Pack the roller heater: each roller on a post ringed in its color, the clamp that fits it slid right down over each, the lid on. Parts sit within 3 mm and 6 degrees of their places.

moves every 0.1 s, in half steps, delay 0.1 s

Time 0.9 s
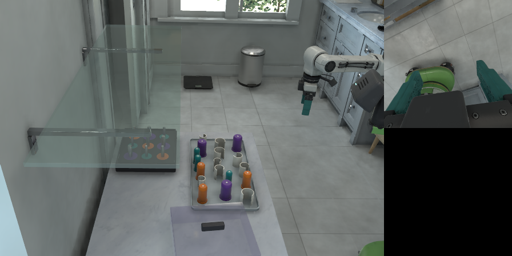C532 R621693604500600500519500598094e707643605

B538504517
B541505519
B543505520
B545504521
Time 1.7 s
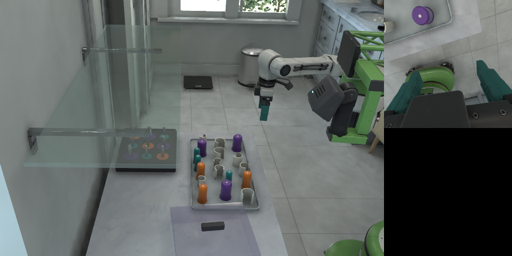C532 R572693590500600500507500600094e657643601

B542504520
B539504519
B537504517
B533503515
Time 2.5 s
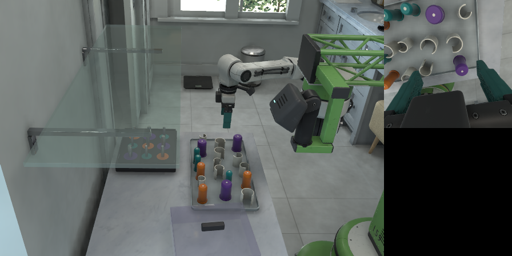C532 R536693575501600500498500600094e619643594

B509501504
hold
hold
R497500500500500500460
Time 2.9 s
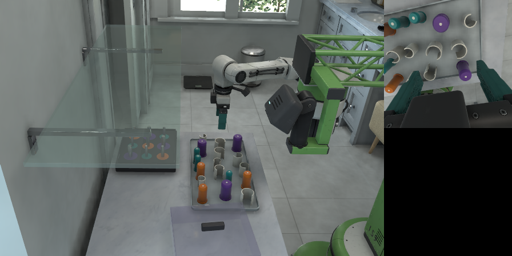C532 R533693573500600500497500600094e616643593

R483512498500496500460
R464524497499492501460
R446538497499486501500
R433546496500482500500
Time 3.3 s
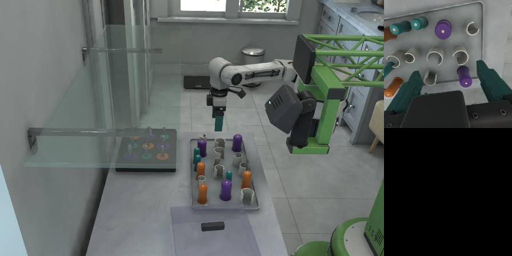C532 R526697573500600499491501600086e610647594

R439548496500484500464
R455544496501490501500
R474534498501494501500
R487524499
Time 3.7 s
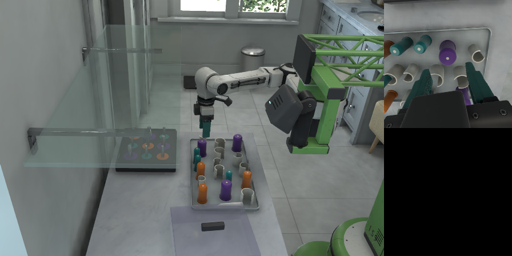C532 R516707572500600500483500598050e599653595

hold
Re500496500
hold
hold
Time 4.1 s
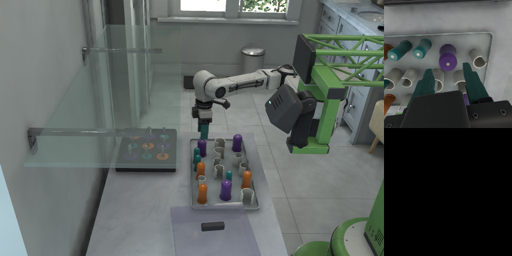C532 R516708572500600500482500598050e599653595

R500516500
R500532500
R500546500
R500550500
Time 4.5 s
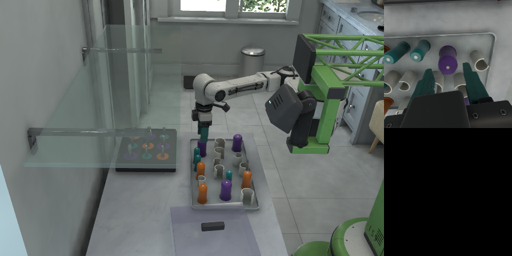C532 R516714572500600500482500598050e599657594

R501550499
R500542500e500520497
R500528500
R500516500
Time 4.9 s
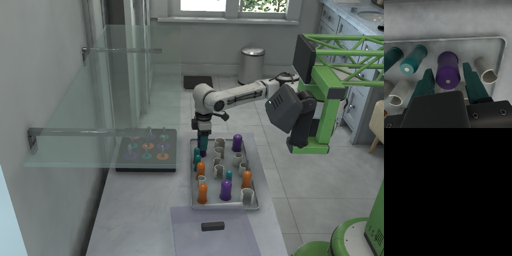C532 R516723572500600500482500598050e599661594

hold
R500502500
hold
R500500500500500500460
R500500500500500500460
R500500500500500500460
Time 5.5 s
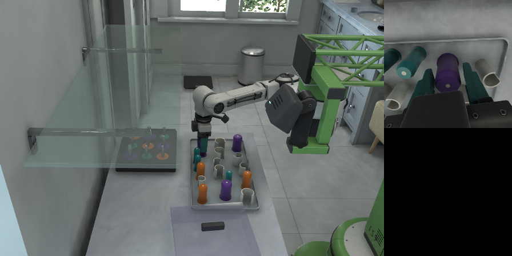C532 R516724572500600500482500598050e599662594

hold
R500498500500500500460
R501498499500500500461
hold
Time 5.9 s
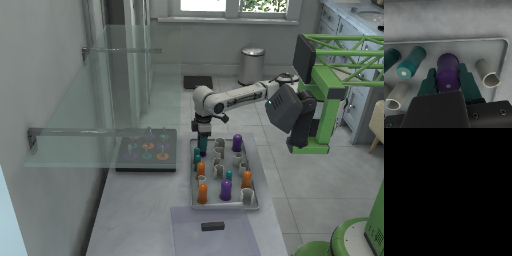C532 R516724572500600500482500598037e599662594

R500500500
R497490500
R496472499
R486452495
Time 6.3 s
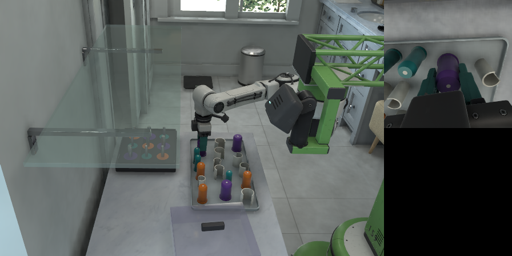C532 R515721572500600500482500598037e599661594

R467434492
R444430487
R426438481e422460496
R413450477e413462491
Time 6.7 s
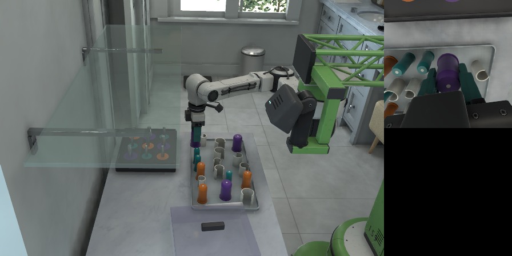C532 R504708569500600500483500598037e587653594

R407460477e409468484
R404470475
R401472475
R403474476
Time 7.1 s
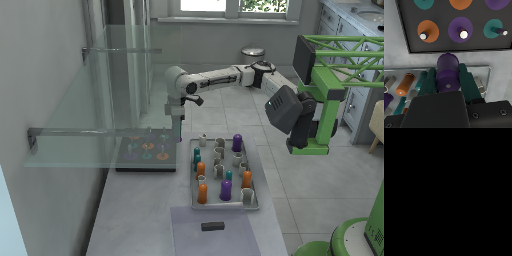C532 R484701564501600500482501598037e566648589

R403474476e409482460
R401474475
R401474475
R405478476
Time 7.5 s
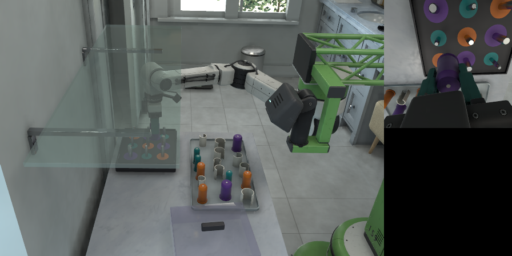C532 R463695558501600499482501598037e547645579

R411482479e424482438
R424494482
R440506486
R461516492
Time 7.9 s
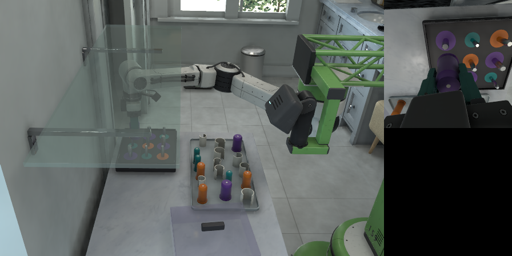C532 R447694554501600499482501598037e532643566

R480520498
R494514500
R500506500
hold
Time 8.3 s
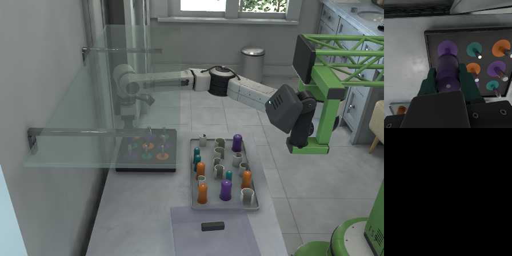C532 R444697554500600500482500598037e530644564

hold
R500514500
R500528500
R500536500
R500538500501500501500
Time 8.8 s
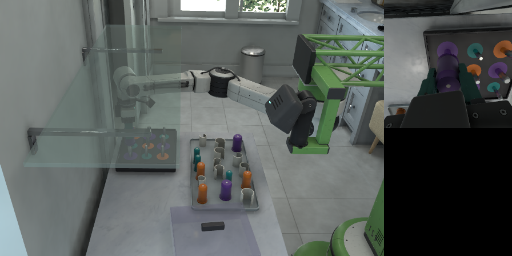C532 R444701554500600500482500598037e530647564

R500550500e501524501
R501558501e501522501
R501550501e500522500
R500534500500500500514
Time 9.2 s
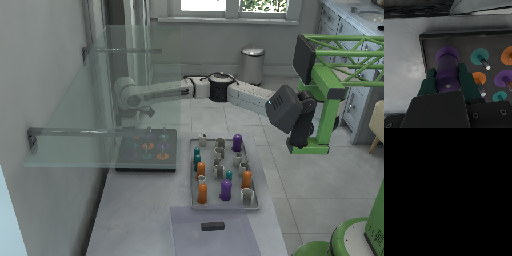C532 R444712554500600500482500598037e530652564

R500518500500500500509
hold
hold
hold
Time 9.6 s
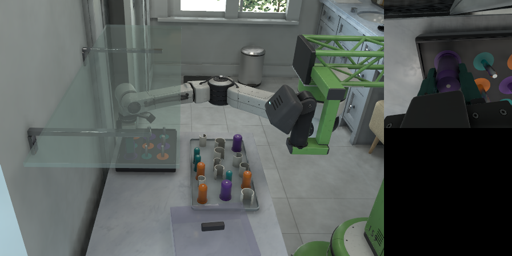C532 R444715554500600500482500598037e530654564

hold
hold
hold
R501496501
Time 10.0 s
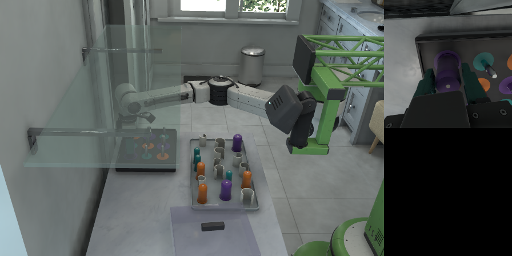C532 R444715554500600500482500598046e530654564

R504478501
R513458504
R539442508
R567442518
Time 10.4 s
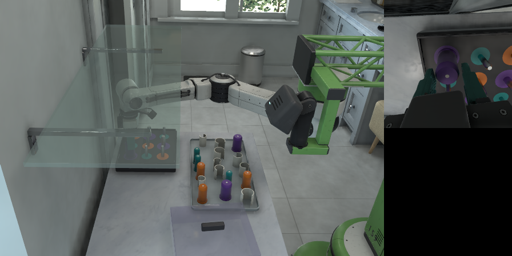C532 R448708554500600500482500598046e534651568

R590456526e582478570
R605478528499500499504e594486572
R612496529e601498565
R615506529e606508559
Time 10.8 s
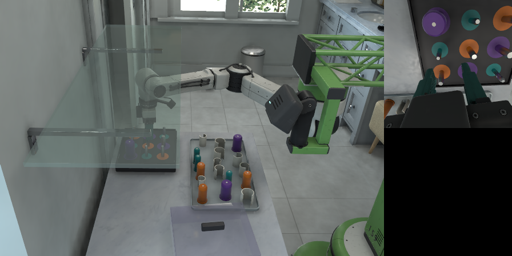C532 R469702560499600500482500598047e553648582

R613504530
R613508530
R612508529e609508535
R612510529e610504528
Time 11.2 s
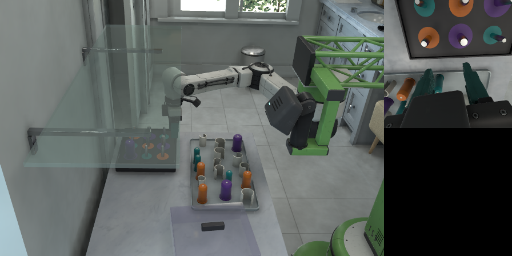C532 R492703567499600500482500598050e575650592

R612510529e611506520
R613510530e615510513
R613506530e619506506
R610506530500500500500e619506497
